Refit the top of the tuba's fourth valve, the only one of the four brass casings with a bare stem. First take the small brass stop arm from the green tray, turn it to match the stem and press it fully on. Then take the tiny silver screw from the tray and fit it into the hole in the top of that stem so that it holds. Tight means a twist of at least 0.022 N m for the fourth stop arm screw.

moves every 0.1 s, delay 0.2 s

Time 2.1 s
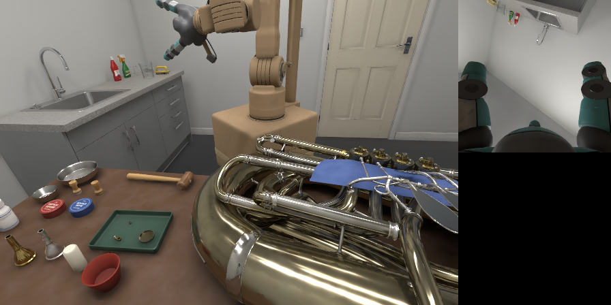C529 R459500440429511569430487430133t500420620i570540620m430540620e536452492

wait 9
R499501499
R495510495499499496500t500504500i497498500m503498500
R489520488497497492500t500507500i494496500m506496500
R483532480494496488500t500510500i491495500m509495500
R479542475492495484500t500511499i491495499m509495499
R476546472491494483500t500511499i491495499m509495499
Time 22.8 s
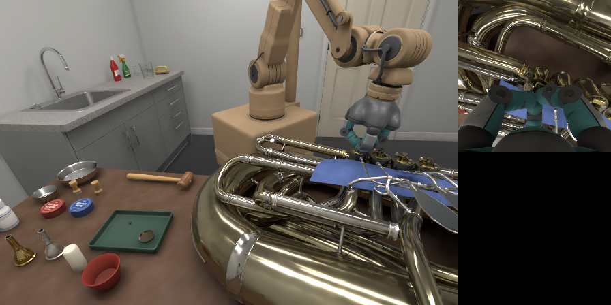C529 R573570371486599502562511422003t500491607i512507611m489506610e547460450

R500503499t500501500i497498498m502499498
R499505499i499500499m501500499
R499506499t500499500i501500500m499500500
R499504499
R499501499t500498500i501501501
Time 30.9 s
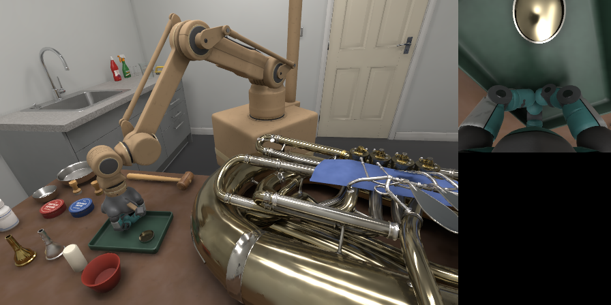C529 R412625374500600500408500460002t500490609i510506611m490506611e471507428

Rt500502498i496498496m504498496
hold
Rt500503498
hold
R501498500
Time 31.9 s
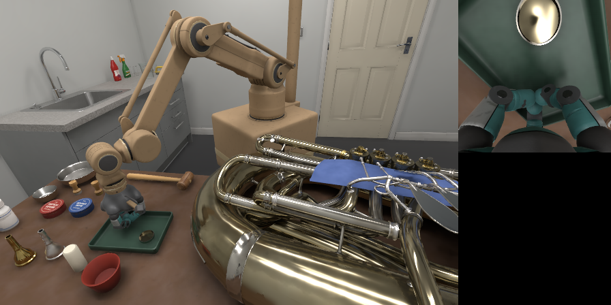C529 R413621372500600500408500460001t500490610i510506611m490506610e473504428

R517496487
R517499487
R516502487
R516504488
R512506491
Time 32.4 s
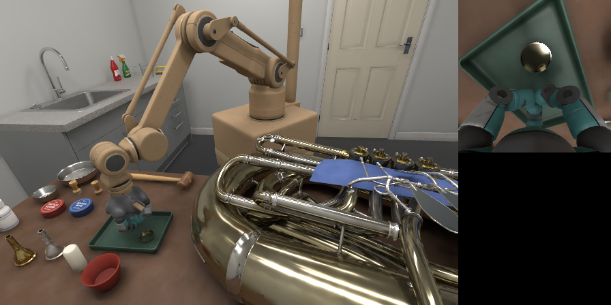C529 R422620365500600500408500460001t500490610i510506611m490506610e477503425

R507506495
R503504498
R501502500
hold
hold
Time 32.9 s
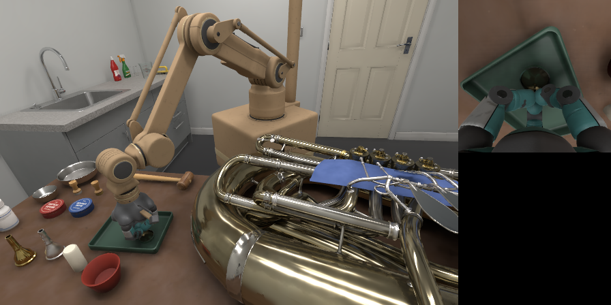C529 R426622363500600500408500460001t500490610i510506611m490506610e478504423

hold
Rt500501499i498499498m502499498
Rt500501500i499500500m501500500
Rt500499500i501500500m499500500
Rt500498501i501501501m499501501
Rt500494500i504502502m496502502
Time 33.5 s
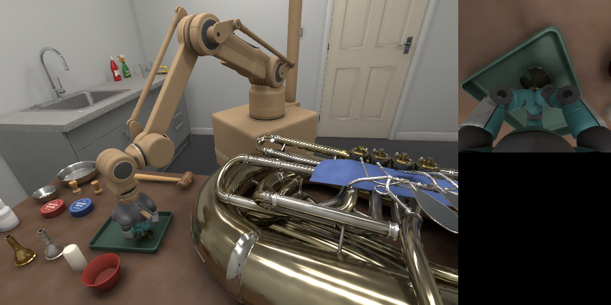C529 R426622363500600500408500460002t500490610i511506611m490506611e478504423

Rt500491500i506504499m493504499
Rt500493499i505503500m495503500
Ri503501501m497501501
hold
Ri500500501
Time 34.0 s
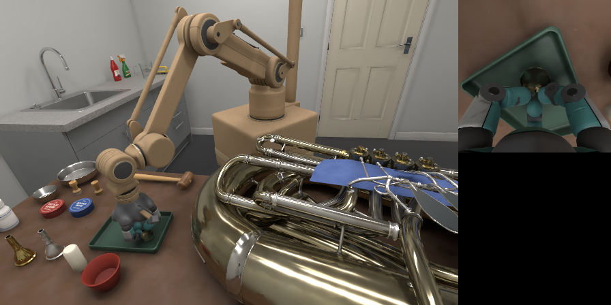C529 R426622363500600500408500460016t500482609i516509612m484509611e478504423

hold
hold
hold
hold
R499497501
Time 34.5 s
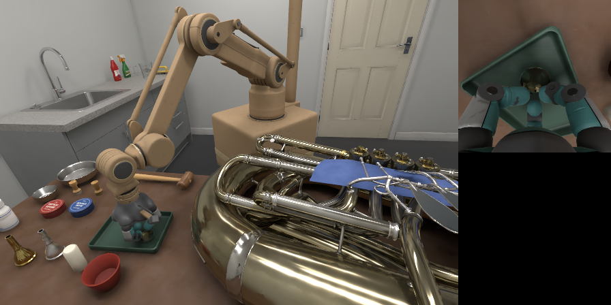C529 R426622363500600500408500460016t500481609i516509612m484509612e478504423

R498494502
R497491503
R496490503
R497493503
hold
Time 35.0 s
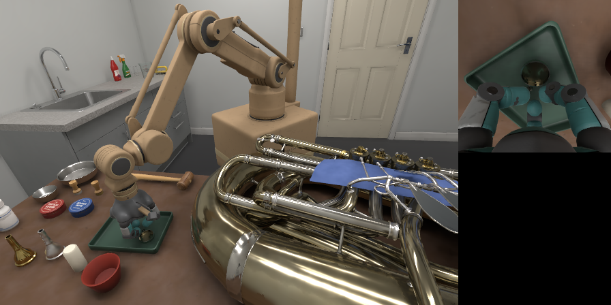C529 R424619364500600500408500460016t500481609i516509612m484509612e478502424

R500499500
hold
R500499500
hold
hold
R500499500
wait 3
R501501503500511500500
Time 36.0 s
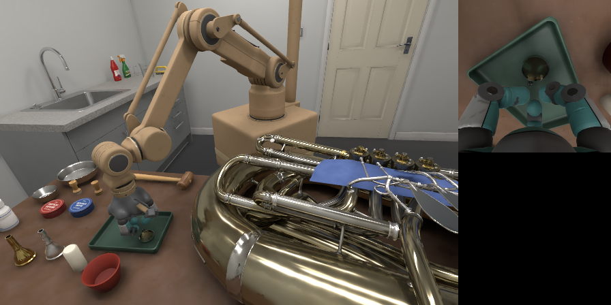C529 R424618364500600500408500460016t500481609i516509612m484509612e478501424

R502504506500521500500
R502509506500521500500
R502514505500515500500
R501513502500508500500
R500510501
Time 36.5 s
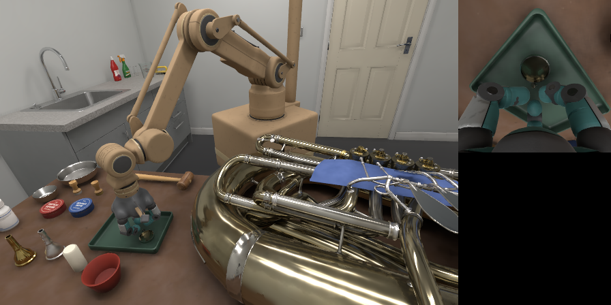C529 R425623366500600500401500488016t500481609i516509612m484509612e478503424

R500506500
hold
R500500500
R501500500
R501500499
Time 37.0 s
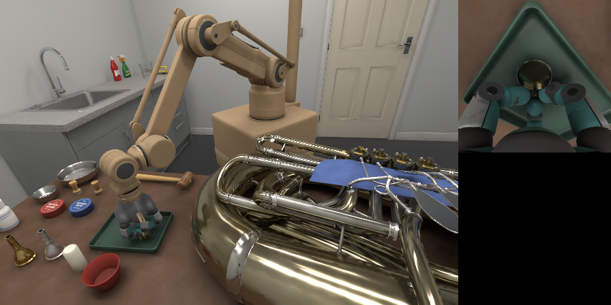C529 R425625366500600500401500489016t500481609i516509612m484509612e477505424

R502499498
R502499497
R502500498
R501500499
hold
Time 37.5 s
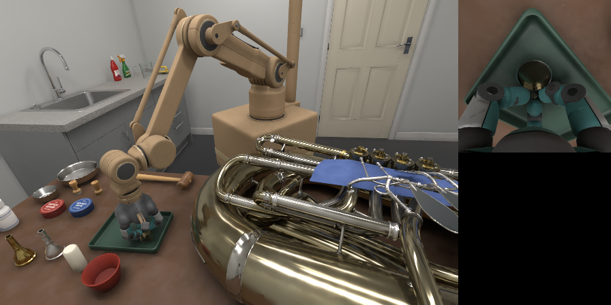C529 R425625365500600500401500489016t500481609i516509612m484509612e477505423

hold
hold
R501500500
hold
R500500500
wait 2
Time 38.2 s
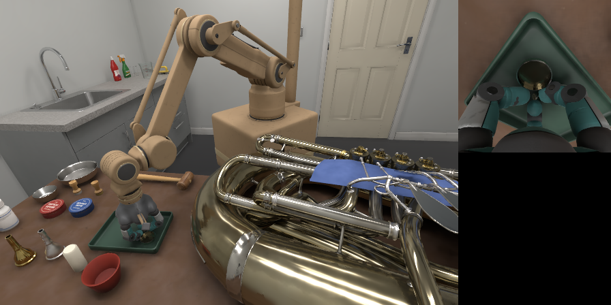C529 R426625365500600500401500488016t500481609i516509612m484509612e477505423

R500500500
R500501500
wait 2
Rt500503500i497498499m503498499
Rt500505501i496498499m504498499
Rt500505500
Rt500505500
Rt500505499i497498498m503498498
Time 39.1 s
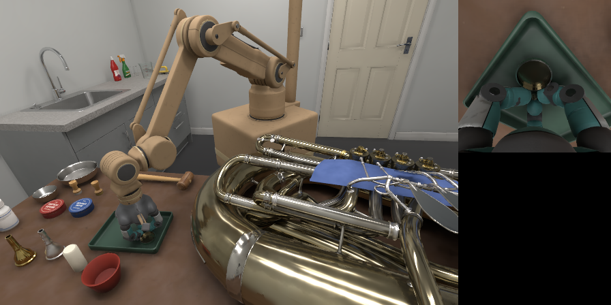C529 R426625365500600500401500488008t500486610i512507611m488507611e477505423

Rt500505499i497498498m503498498
Rt500504499i497498498m503498498
Rt500502500i499499500m501499500
Rt500500499i498499499m502499499
Rt500501498i497498497m503498497
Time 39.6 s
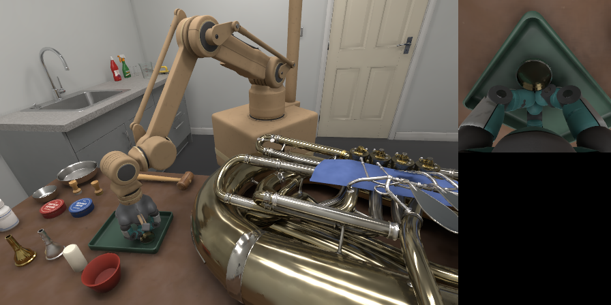C529 R426625365500600500401500488002t500490609i510506610m490506610e477505423

hold
Rt500503498i496498496m504498496
Ri497498497m503498497
hold
hold
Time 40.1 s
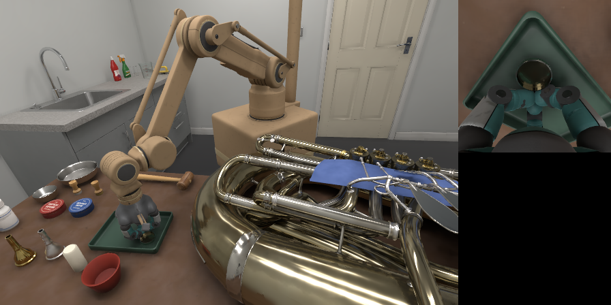C529 R426625365500600500401500488000t500490609i509505609m490506610e477505423

R501488501499499501500t500504497i496498497m504498496
R501474501499497501500
R503458503497492503500
R504448504495487505500
R505443506493483508500
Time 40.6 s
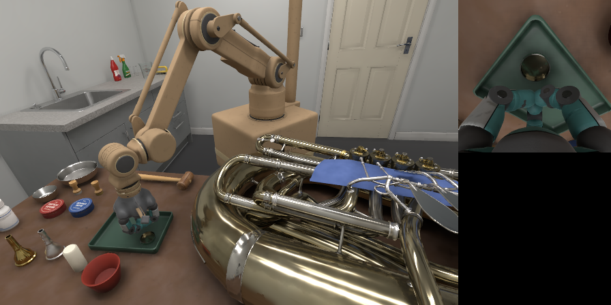C529 R426615366498600498402497483000t500491609i509505609m490506610e480497426

R505443506493481510500
R506443507493479511500
R508443506493476513500
R512445504494474514500
R518447500495471515500
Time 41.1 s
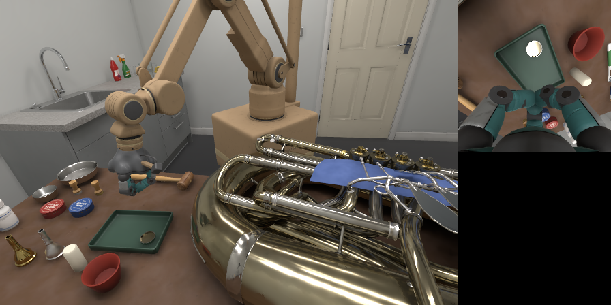C529 R429584369483597482417476450000t500491609i509505609m490506610e494472442

R527452494497468515500
R535457489499466515500
R542464485501465514500
R546470483503465513500
R549475483503466513500
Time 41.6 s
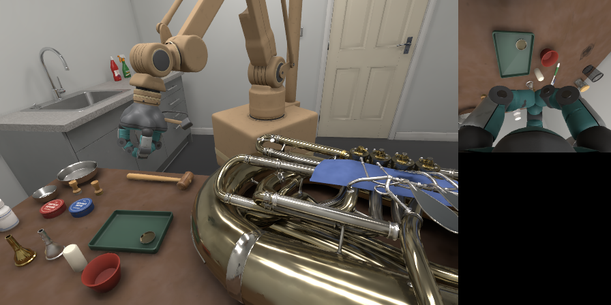C529 R445560365474590465468458415000t500491609i509505609m490506610e512458457

R551479484503466512500
R552482486504466511500
R553485487504467511500
R554487488503468511500
R555488490503468510500t500504496m504497496
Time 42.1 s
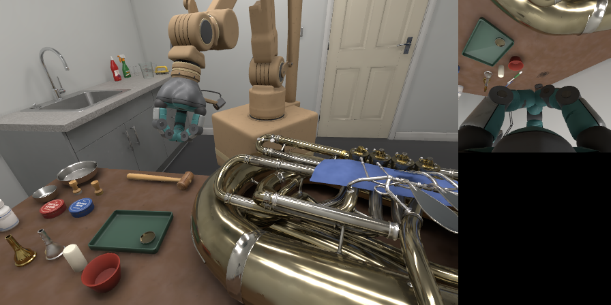C529 R473549357479588457534465413000t500491609i509505609m490506610e524454466

R555490493504468510500
R556492495504468510500
R557493497504468510500
R556494500504468510500
R556495502505467510500
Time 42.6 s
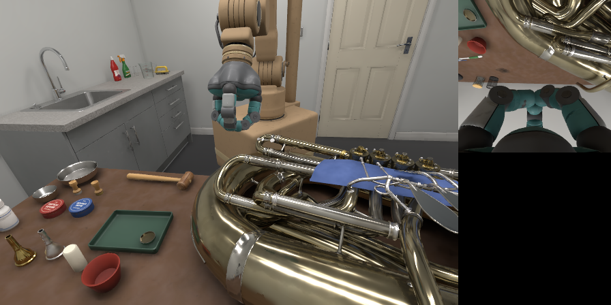C529 R503543353489588454583483447000t500491609i509505609m490506610e530453473

R557496504506466511500
R557498507507466512500
R556500509509465513500
R554502511510465514500
R553504512512465515500
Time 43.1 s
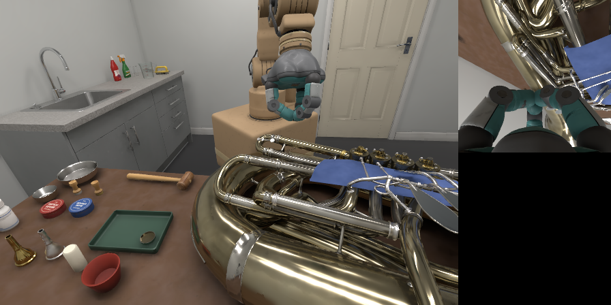C529 R534542356496592460600507507000t500491609i509505609m490506610e533452476

R551506514513466516500
R549509514515467516500
R545512515517469518500
R543515515518471520500t500504495i497499498m504497496
R541518515519473522500
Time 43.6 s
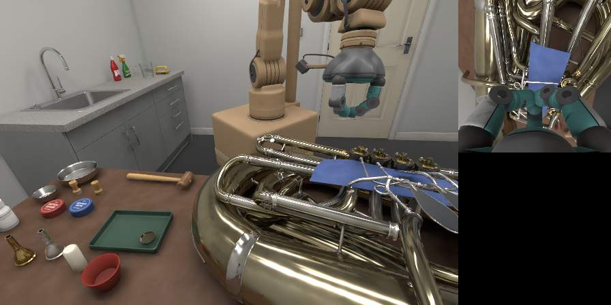C529 R561546363485597480570525567000t500491609i509505609m490506610e538453469

R538521515520476524500
R533522513519482524500
R527522510517487522500
R518517507512492517500
R510511504507497511500
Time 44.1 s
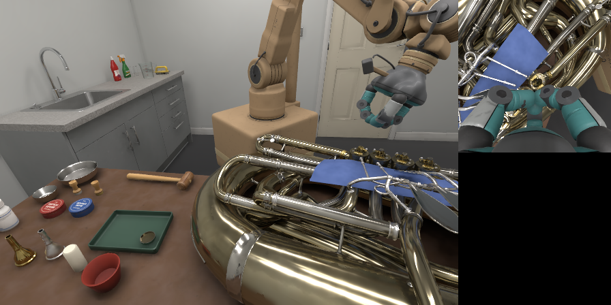C529 R581557371447585500525515596000t500490609i509505609m490506610e555462450

R504505502503499505500
R501501500501500502500
hold
R499500500
R499501500500500499500i498499499m503497497
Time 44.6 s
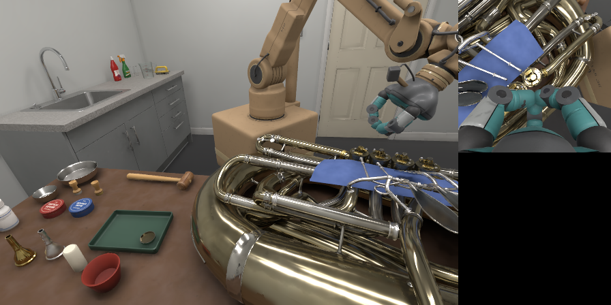C529 R583559372441581503522513597000t500490609i509505609m490506610e561466446

R497502500500500494500t500504497i499500500m502497498
R494503500499500489500t500503497m502498498
R491505499499500483500i500500501m501498498
R489507499499500478500t500503497m501498498
R487508499499500475500t500502498m501498499
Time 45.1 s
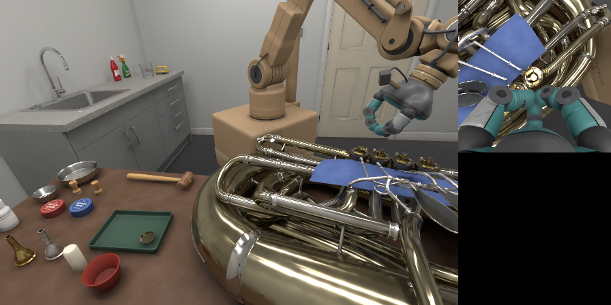C529 R580562372458591502525509597000t500490609i509505610m490506610e556463448

R487508499498500475500m501498499
R488508499498500476500m501498499
R490508499499500479500m501498499
R493507499499500487500i500500499m501499499
R497506500m501499499
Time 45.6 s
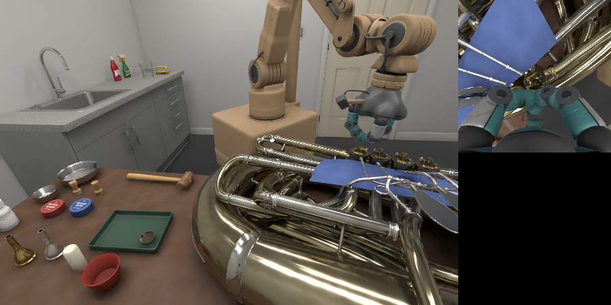C529 R574566371496600500527501596001t500490609i509505611m490506610e544458454

R500504500m501499499
hold
Rt500502499i499499499
hold
hold
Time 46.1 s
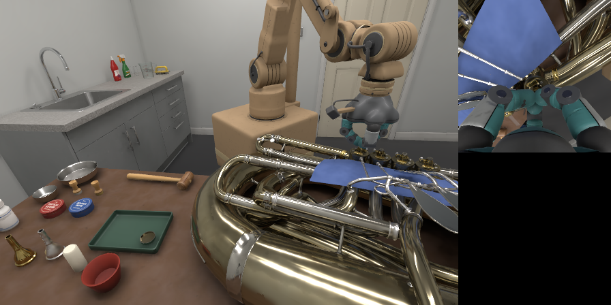C529 R574568371500600499527501596001t500490609i510506610m490506610e544458454

R500501501
R501502501
hold
R500501500
hold
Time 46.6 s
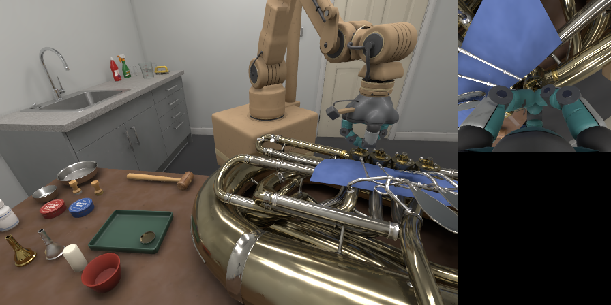C529 R574568371500600499527501596001t500490609i510506610m490506610e544458454

hold
R500500501
hold
hold
hold
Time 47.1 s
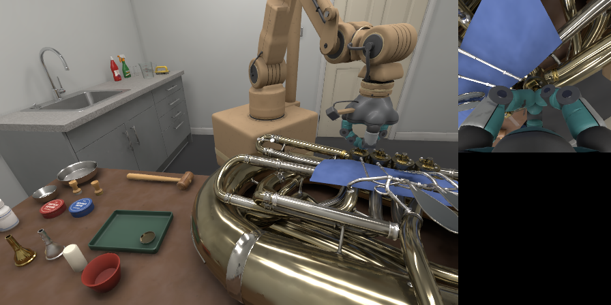C529 R574569371500600499527501596001t500490610i510506610m490506610e544458454

R500500500
R500501500
hold
hold
R500500501
